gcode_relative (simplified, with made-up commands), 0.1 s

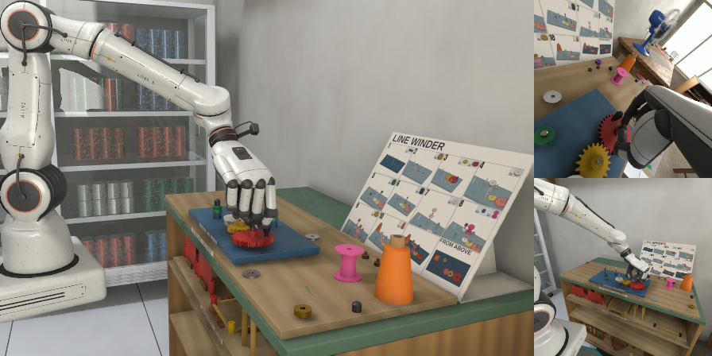R 444 -322 73, -1 0 -100, 7 -100 0, 1, tips 25 51 155, 26 83 157, 9 64 89, -14 61 79, -31 59 73. Base. Camera -91 -1173 389, 55 81 -20, 83 -56 2

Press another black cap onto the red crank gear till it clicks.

G91 G1 X0.0 Y0.0 Z0.0 A0.0 B0.0 C0.0 S0.0
M100 (thumb) 0.2 3.5 -2.1
M100 (index) 0.6 -3.4 -1.8
M100 (middle) 0.0 0.0 1.6
